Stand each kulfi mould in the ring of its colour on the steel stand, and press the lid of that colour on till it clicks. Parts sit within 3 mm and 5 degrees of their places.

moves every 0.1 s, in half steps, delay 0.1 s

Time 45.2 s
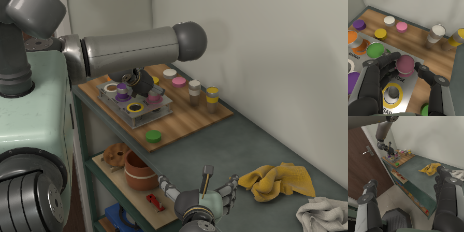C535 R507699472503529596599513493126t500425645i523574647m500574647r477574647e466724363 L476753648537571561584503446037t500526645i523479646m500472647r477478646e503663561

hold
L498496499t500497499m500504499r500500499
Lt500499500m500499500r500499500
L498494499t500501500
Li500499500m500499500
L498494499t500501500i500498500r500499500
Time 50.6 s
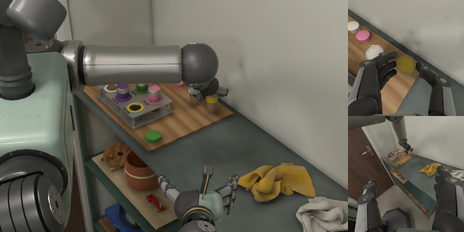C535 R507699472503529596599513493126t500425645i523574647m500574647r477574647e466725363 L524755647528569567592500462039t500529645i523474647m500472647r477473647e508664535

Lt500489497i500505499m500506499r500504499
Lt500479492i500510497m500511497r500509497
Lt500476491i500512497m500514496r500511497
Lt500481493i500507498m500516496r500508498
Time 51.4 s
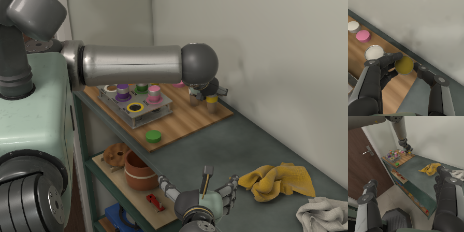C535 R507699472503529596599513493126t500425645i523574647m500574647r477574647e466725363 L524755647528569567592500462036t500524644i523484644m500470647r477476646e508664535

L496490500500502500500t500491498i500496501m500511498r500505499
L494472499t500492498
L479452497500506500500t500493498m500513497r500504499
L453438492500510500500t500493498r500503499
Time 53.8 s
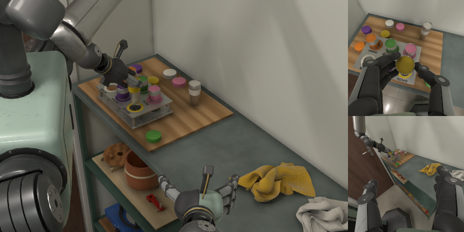C535 R507699472503529596599513493126t500425645i523574647m500574647r477574647e466724363 L460739638546571553573503432037t500526645i523480645m500472647r477477646e468627596

hold
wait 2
L496508494502500501500
L497522492
L496530494502500501500
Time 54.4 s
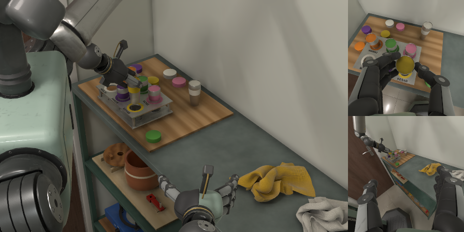C535 R507699472503529596599513493126t500425645i523574647m500574647r477574647e466724363 L460740637546571553573503432037t500526645i523480645m500472647r477477646e468628597

L499532497
L498532499
L498532499
L497530497
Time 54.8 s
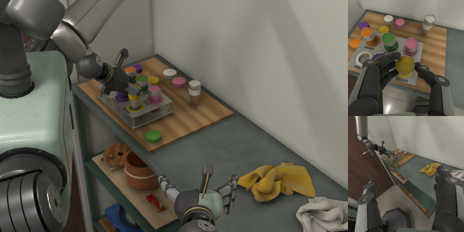C535 R507699473503530596599513493126t500425645i523574647m500574647r477574647e466724363 L460748637546571554573504432037t500526645i523480645m500472647r477477646e466634601

L497524497
L497518497
L498512499
hold
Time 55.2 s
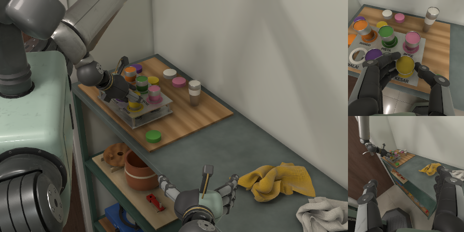C535 R507699473503530596599513493126t500425645i523574647m500574647r477574647e466724363 L460753637546571554573504432037t500526645i523480645m500472647r477477646e465637603

hold
L497498497
hold
hold
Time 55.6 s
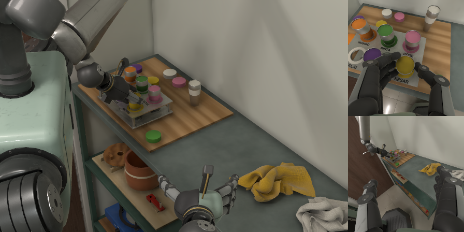C535 R507699473503529596599513493126t500425645i523574647m500574647r477574647e466724363 L460754637546571554573504432037t500526645i523480645m500472647r477477646e465638603

hold
Lt500497499m500505499r500501500
L496494498t500501500m500501500r500501500
Li500499500m500499500r500499500
L499494497
L499494497t500501500i500498500m500499500r500498500
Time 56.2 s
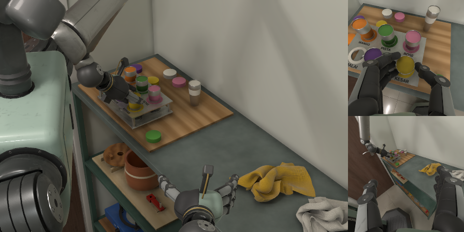C535 R507699473503529596599513493126t500425645i523574647m500574647r477574647e466724363 L460753637546571554573504432040t500528645i523480645m500470647r477476646e465638603

Li500498500m500499500r500498500
Lt500505500i500494500m500495500r500494500
Lt500508500i500489501m500493500r500491500
Li500489501m500494499r500492500
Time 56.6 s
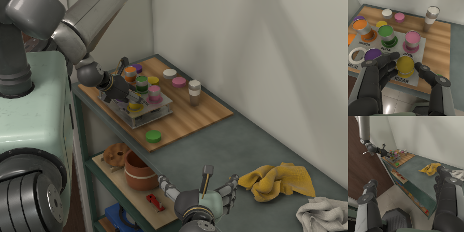C535 R507699473503529596599513493126t500425645i523574647m500574647r477574647e466724363 L460753637546571554573504432045t500530645i523476646m500467647r477472647e465637603

Li500492501m500498499r500494500
Lt500503500r500497500
L498494499i500498500m500501500
L498476499t500503500i500497500m500499500r500497500
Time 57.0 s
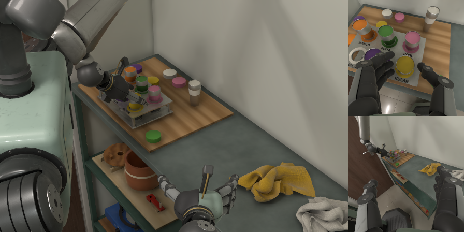C535 R507699473503529596599513493126t500425645i523574647m500574647r477574647e466724363 L460753637546571554573504432054t500536645i523466647m500464646r477466647e465637603

L503456499i500497500
L519438506500498500500r500498500e534446452
L539430515499494497500
L567440527499492497500
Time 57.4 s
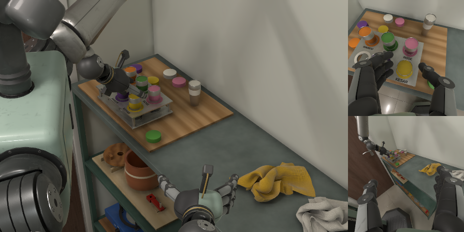C535 R507699473503530596599513493126t500425645i523574647m500574647r477574647e466724363 L462745638546571554574504433056t500538645i523464647m500464646r477463647e469631597

L586462533501492498500
L593482537501492498500e565486413
L596494540499490497500e551496429
L595502542499490497500e539504445
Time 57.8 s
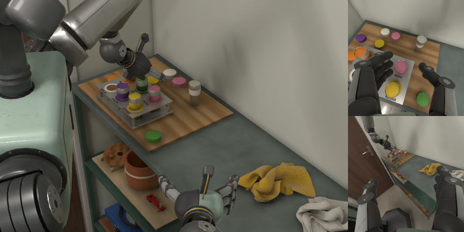C535 R507699472503529596599513493126t500425645i523574647m500574647r477574647e466724363 L479736645544570556577502437057t500538645i523463647m500463646r477463646e483623579

L593508541501490498500e534516458
L590516540501490498500e527522473
L581518534499490497500e524530484
L561518525499492497500e528538482
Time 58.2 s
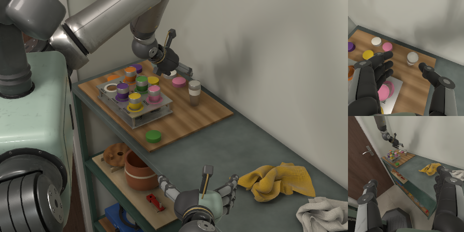C535 R507699472503529596599513493126t500425645i523574647m500574647r477574647e466724363 L502739655541570559582500443057t500538645i523463647m500463646r477463646e491627570

L535516515501494498500e529544478
L515510506
hold
hold
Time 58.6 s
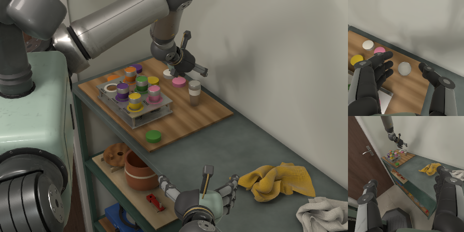C535 R507699472503529596599513493126t500425645i523574647m500574647r477574647e466724363 L510742659539569561584500446057t500538645i523463647m500463646r477463646e495633567

hold
L496510498499500502500e509516495
L496522498e515532491
L498532499e520548489
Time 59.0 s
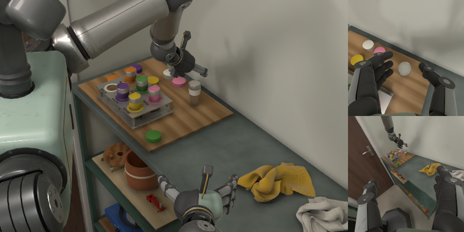C535 R507699472503529596599513493126t500425645i523574647m500574647r477574647e466724363 L509744659539570560584500446057t500538645i523463647m500463646r477463646e496636566

L499538497e522556486
L499540497e520556485
L496538498t500498500i500502500m500502500r500502500e514552493
L496526498i500501500m500501500r500501500e509536495
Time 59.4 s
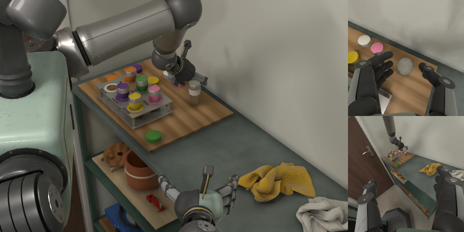C535 R507699472503529596599513493126t500425645i523574647m500574647r477574647e466724363 L509751658539570560584500446057t500538645i523463647m500463646r477463646e500645564

L496518498t500493499i500504500m500503500r500503500e507528494
Lt500499500i500501500m500501500r500501500e505518493
Lm500501500r500501500
hold
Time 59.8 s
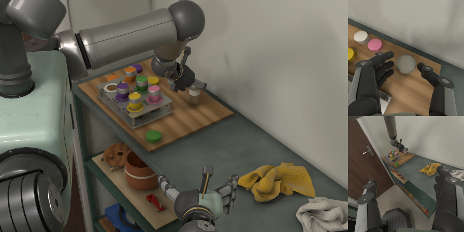C535 R507699472503529596599513493126t500425645i523574647m500574647r477574647e466724363 L509756658539570560584500446051t500534645i523466647m500465647r477465647e501651563

Lt500498500i500502500m500502500r500502500
L498498499t500494500i500506500m500505500r500505500
Lt500491500i500509500m500508500r500508500
Lt500495500i500505500m500505500r500505500
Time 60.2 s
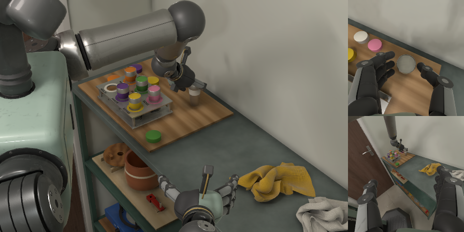C535 R507699472503529596599513493126t500425645i523574647m500574647r477574647e466724363 L509756658539570560584500446047t500533645i523469647m500468647r477468647e501651563

Lt500495500i500505500m500505500r500505500
Lt500499500i500504500m500505500r500505500
Lt500495498i500503499m500503499r500502499
Lt500484495i500507498m500508498r500507498
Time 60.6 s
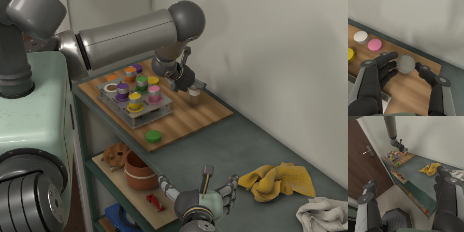C535 R507699472503529596599513493126t500425645i523574647m500574647r477574647e466724363 L509756658539570560584500446039t500529645i523475647m500472647r477475646e501651563

Lt500474490i500511496m500513496r500511496
Lt500478492r500509497
Lt500481494i500506499m500520495r500509498
Lt500484495i500504499m500519495r500508498
